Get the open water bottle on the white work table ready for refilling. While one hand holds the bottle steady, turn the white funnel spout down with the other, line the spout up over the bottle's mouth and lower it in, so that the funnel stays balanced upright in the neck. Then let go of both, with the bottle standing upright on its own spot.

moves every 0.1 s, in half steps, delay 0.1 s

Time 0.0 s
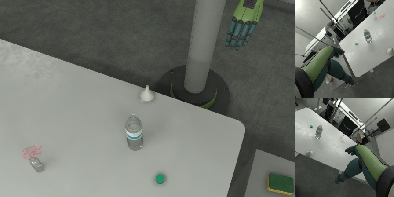C556 R468674500500600500452500412096t515488623i521606624m504606625r487607622l472604602e456671590 L572681435500600499547500588096t515512623i521394624m504394625r487393622l472396602e656679457

hold
R494512492499498503500 L503514497502502504500
R486532478498494505500 L509534492502504510500
R485556465497490512500 L509558481503504518500
R490574456495484518500 L502576471504504524500
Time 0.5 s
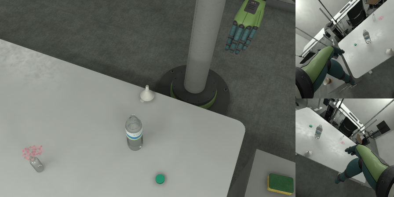C556 R466679497497600499454498411096t515488623i521606624m504606625r487607622l472604602e456673590 L573686434495600501548502587096t515512623i521394624m504394625r487393622l472396602e658684459

R502588454494480522500 L493584464508506529500
R516592456495480524500 L482582460509504531500e521568550
R533590460494478527500 L475578457510502533500e515550539
R543590464494478527500 L469576453512502532500
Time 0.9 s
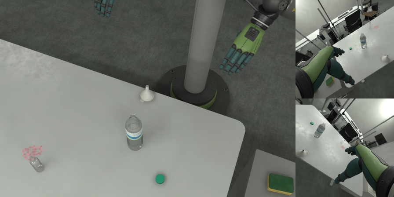C556 R467698487481598494469488406096t515488623i521606624m504606625r487607622l472604602e458683588 L570704426474596507550507586096t515512623i521394624m504394625r487393622l472396602e664701470

R547588469494478527500 L464574452512502532500
R553586471497478528500e514540487 L458572453514500531500
R560584472497478528500e518536481 L453570453514498531500
R563586475497478528500e522540480 L450568450514496531500
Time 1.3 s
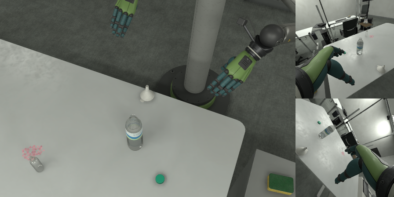C556 R477717479462591486489480403096t515488623i521606624m504606625r487607622l472604602e461693586 L560720416452586517550510586096t515512623i521394624m504394625r487393622l472396602e663708474

R564582477497478528500e524542479 L448566451513496529500
R565580478497480528500e526540475 L447564453515496529500
R566582480497480528500e530540474 L444562452515494530500
R566582480498480529500 L441560454515494530500
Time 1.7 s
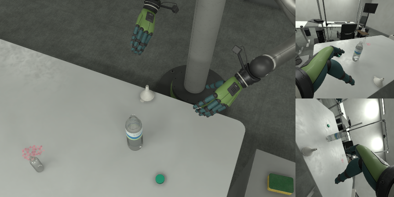C556 R491735474446581477509478403096t515488623i521606624m504606625r487607622l472604602e466702580 L548734406434571525545511588096t515512623i521394624m504394625r487393622l472396602e657713470

R566582482499480529500 L437560455515494529500
R566580482499480529500 L435558456514492527500
R562582482499480529500e542534471 L434556459516490526500
R559584481501478528500e544530470 L431556462516490528500
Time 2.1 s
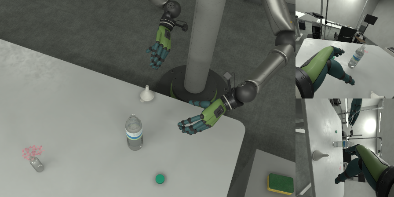C556 R505753469434567467529482406096t515488623i521606624m504606625r487607622l472604602e475712574 L534746396420552529539510592096t515512623i521394624m504394625r487393622l472396602e639728469

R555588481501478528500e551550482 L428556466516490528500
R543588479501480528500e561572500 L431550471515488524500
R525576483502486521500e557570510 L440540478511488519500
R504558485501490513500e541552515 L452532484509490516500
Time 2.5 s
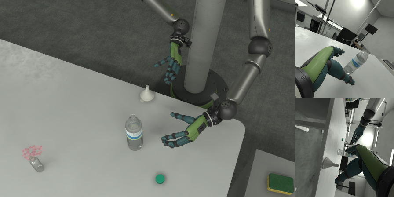C556 R516772464427553457546491411096t515488623i521606624m504606625r487607622l472604602e487723570 L518758389409531527530505595096t515512623i521394624m504394625r487393622l472396602e616739471

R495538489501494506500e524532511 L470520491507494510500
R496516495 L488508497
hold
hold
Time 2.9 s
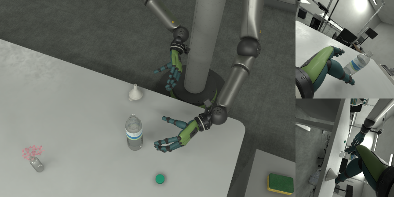C556 R516778462426550455549494413096t515488623i521606624m504606625r487607622l472604602e493731572 L513761387406524525527504596096t515512623i521394624m504394625r487393622l472396602e604741472

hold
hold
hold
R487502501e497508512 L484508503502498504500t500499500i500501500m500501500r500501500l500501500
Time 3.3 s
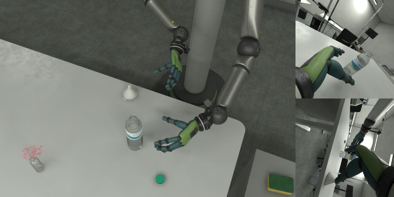C556 R515778462426550455549494413096t515488623i521606624m504606625r487607622l472604602e493730572 L513761387406525525527504596096t515512623i521394624m504394625r487393622l472396602e605741472

R473502503500496500500e493514525 L469516505502494506500t500497501i500502501r500504500l500502501
R459502505500494500500e481506528 L460520504505492507500t500489503i500506502m500505500l500502501
R450502506500494500500 L462518503506490508500t500496501i500504501m500503500l500500501
R448504505500494500500 L460518504506490508500m500499500r500503500l500502501
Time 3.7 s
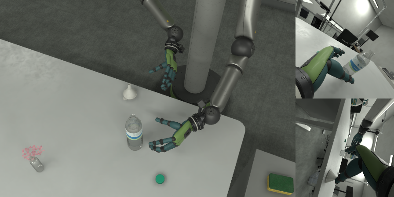C556 R509778463427550453551494414096t515488623i521606624m504606625r487607622l472604602e491732576 L506764388404520521522502598093t515506625i521398626m504397625r488397622l472398603e599742474

R449504507500494500500 L459514505504492509500t500497500i500502500m500499500r500504500l500504502
R449502507500492500500 L459510505502494506500t500499500i500498499m500505500l500501501
R450502504500492500500 L457508508t500497500m500505500r500504500l500501501
R454502505500494500500 L457506508i500496498m500505500
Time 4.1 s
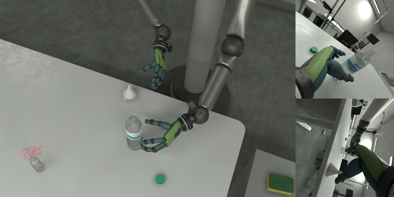C556 R497779464430550449556494417096t515488623i521606624m504606625r487607622l472604602e484729581 L497767389402514517517500599086t515504625i521405627m504399625r488401622l472401605e589742476

R463504505500496500500 L460504504t500498499i500496498m500505500r500503500l500503501
R477502501 L465502504i500496498
R488504498t500501500r500499500 L474500505i500496498
R496506495i500499500m500499500 L486500504t500496501i500494499
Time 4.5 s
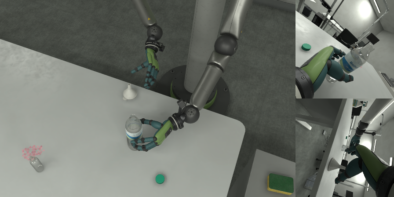C556 R490780465431550447558494419096t515488623i521606624m504606625r487607622l472604602e480727584 L489768390402514517517500599081t515501624i521405627m504405625r488404622l473407608e581740476

R492510492t500502501i500498501m500497500r500498500l500498501 Lt500500501i501493498
R486514489t500502501i500497501m500497500r500497500 L499500498t500501500i501497498
R480520485t500506501i500494501 Li500502499
R473526479m500495500r500495500l500499501e513502484 L500500500501500502500i500504500
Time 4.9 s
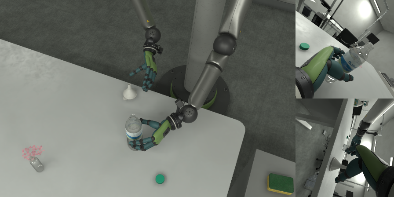C556 R488782463431550447558494419096t515490624i521603625m504604625r488604622l472602603e481728583 L488768390402514516517500599083t515501625i521401626m504405625r488404622l473408608e580739476

R470528476t500505501i500499500m500499500r500494500l500496502 Lt500499500i500501500
R471526478t500501500i500499500m500498500r500499500l500501500 Lt500499500i500502500
R474524481t500502500i500496500m500495500r500496500l500498501 Lt499500500i500502500
R480520485m500495500r500495500l500495503 Lt500501500
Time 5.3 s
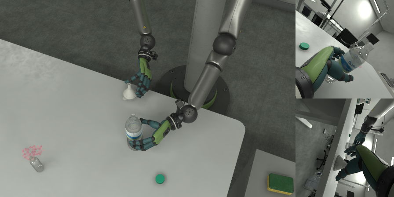C556 R482788458431550447558494419090t515495625i521599626m504601625r488599622l472601604e486729579 L488768391402514516517500599081t515501624i521404625m504405625r488404622l473408608e580739476

R486512489i500496500m500495500r500495500
R491506495t500501499m500496500l500498501
Rt499500500i500501500m500499500l500499500
Rt500506501i500498500m500498500
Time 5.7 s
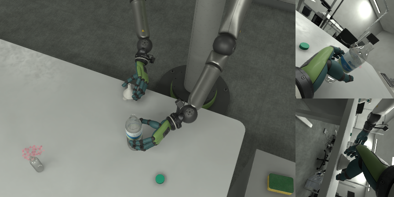C556 R479791456431550447558494419081t515498624i521594626m504594625r488594622l472595607e489731577 L488768391402514517517500599082t515502624i521405625m504405625r488404622l473408608e580739476

Rt500502500i500499500m500499500
Rt500502500i500499500 Lt500497500i500502500m500503500r500503500l499501500
R502502499t500506500i500498500m500498500 Lt500495500i500505500m500505500r500505500
R503504501t500499500i500501500m500499500 Lt500495500m500505500r500505500
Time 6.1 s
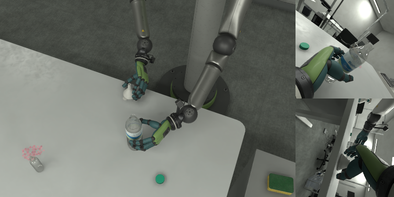C556 R479791456431550447558494419077t515501625i521593626m504593625r488594622l473591608e489731577 L488768391402514517517500599079t515500624i521406625m504407625r488406622l473410609e580739476

R503504501t500499500i500501500m500501500 Li500501500m500501500
R500504500m500501500 Lt500493500i500503500m500502500
R500504500 Lt500498500i500501500m500501500
R500504500 Lt500494500i500504500m500503500
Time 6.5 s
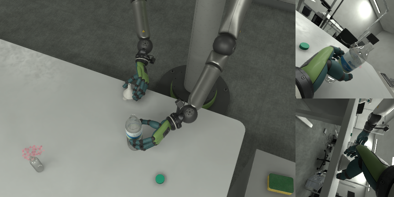C556 R479792456431550447558494419077t515501625i521593626m504593625r488594622l473591608e490732577 L488768391402514517517500599068t515494624i521410625m504410625r488410622l473412609e580739476

R500504500 Lt500503500i500499500m499500500
R500506500 Lt500503500i500499500m500499500
Li500499500m500499500
R500500500t501501500m500499500
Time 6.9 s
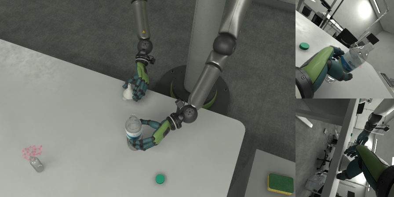C556 R479792456431550447558494419078t514501625i520593626m504593625r488594622l473591608e491732577 L488768391402514517517500599069t515495624i521411625m504411625r488410622l473412609e580739476

Rt501506500i500497500m500498500
Rt501509501i500496501m500497500
Rt501509500i500495500
Rt501507500
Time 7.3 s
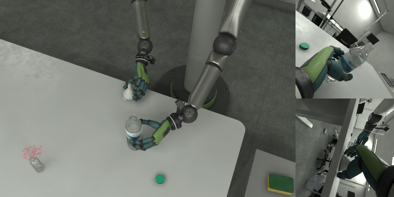C556 R479792456431550447558494419069t514507625i520591626m504591625r488594622l473591608e491732577 L488768391402514517517500599070t515496624i521411625m504411625r488410622l473412609e580739476

hold
Rt501504500i501495500m500494500r500489500l500498500 Lt500499500i500501500m500502500r500502500l500499500
Rt501505500i500495500r500488500l500493501 Lt500495500i500505500m500505500r500505500l500502500
Rt501506500i500494500m500494500r500490500l500493500 Lm500505500r500505500
